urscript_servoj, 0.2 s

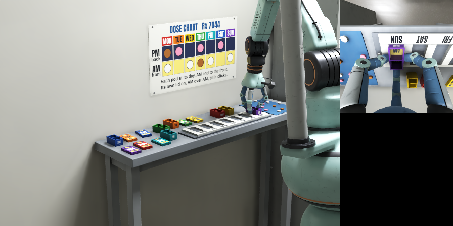R joints 23 29 111 9 29 -91, 425 -185 883, 7 0 -100, 49 87 3, 33, tips 0 -25 146, 23 13 146, -19 12 146. Torso joints 280. Base. Camera -861 1261 1416, 75 -60 -28, -63 -78 -2
servoj([0.4074, 0.5133, 1.9434, 0.1559, 0.5036, -1.5933])
rq_move(196)
set_thumb([0.000, -0.025, 0.146])
set_index([0.023, 0.013, 0.146])
set_middle([-0.019, 0.012, 0.146])
set_torso([0.280])
set_base([0.000, 0.000, 0.0000])

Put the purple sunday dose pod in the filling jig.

rq_move(188)
set_thumb([0.000, -0.028, 0.146])
set_index([0.024, 0.013, 0.146])
set_middle([-0.022, 0.013, 0.146])
